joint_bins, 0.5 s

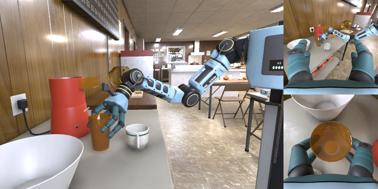R joints 27 27 7 83 -143 69 -109, 649 -403 87, 72 11 -69, 16 -99 0, 53, tips 19 -33 131, 19 36 131, -19 34 131, -19 -33 131. L joints 52 22 -18 73 -64 87 -148, 546 69 320, -10 -99 -7, -99 10 5, 112, tips 19 66 131, 19 -66 131, -19 -66 131, -19 66 131. Torso joints 657. Camera 887 56 288, -66 -73 -18, -74 68 -2

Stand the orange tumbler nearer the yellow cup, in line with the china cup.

125 128 133 131 128 131 126 86 128 128 128 128 128 128 128 128 128 128 128 128 128 128 128 128 128 128 128 255 128 128 128 128 128 128 128 128 128 128 128 128 128
